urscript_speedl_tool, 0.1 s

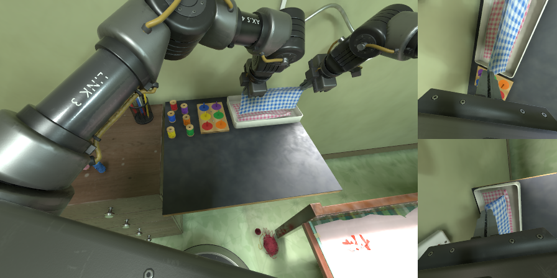R 360 400 572, -7 86 51, 11 51 -85, 2. L 138 400 543, -7 86 51, 11 51 -85, 3. Base. Camera 563, 0 78 62, 100 0 0

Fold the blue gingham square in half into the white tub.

speedl(in_tool([0.000, -0.181, 0.159, 0.55, -0.05, 0.08]), a=5) # right
rq_move(254) # right
speedl(in_tool([0.003, -0.177, 0.147, 0.69, -0.04, -0.01]), a=5) # left
rq_move(242) # left
set_base([0.000, 0.000, 0.00])
